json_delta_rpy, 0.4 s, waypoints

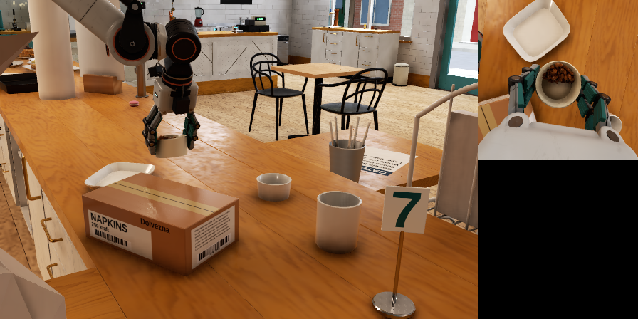R 538 -58 1056, 2 37 -93, 100 -4 0, 80. Camera 122 -1068 1362, 49 82 -31, 86 -51 1

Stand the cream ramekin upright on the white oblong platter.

{"arm": {"position": {"x": -67.2, "y": 117.1, "z": -47.8}, "rotation": {"roll": 8.4, "pitch": -0.2, "yaw": 10.2}, "grip": 0.40}}
